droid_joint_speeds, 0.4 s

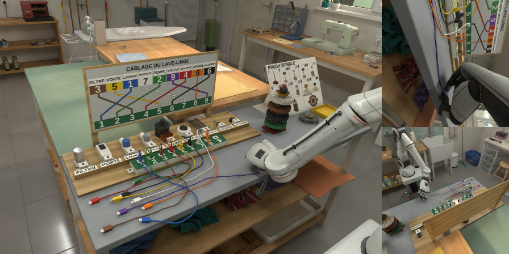R joints -26 14 135 -111 59 72, 553 10 5, 11 -70 -70, 99 7 9, 2, tips 23 49 153, 26 81 156, 9 64 90, -14 61 80, -31 59 73. Torso joints 401. Base. Camera -19 811 727, 70 -50 -51, -55 -84 6

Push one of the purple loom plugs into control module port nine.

[-0.32, 0.65, -0.30, -0.33, 1.13, -0.57, 1.00, 0.000, 0.000, 0.000, 0.000, 0.000, 0.000, 0.000, 0.000, 0.000, 0.000, 0.000, 0.000, 0.000, 0.000, 0.000, 0.000, 0.000, 0.000, 0.000]
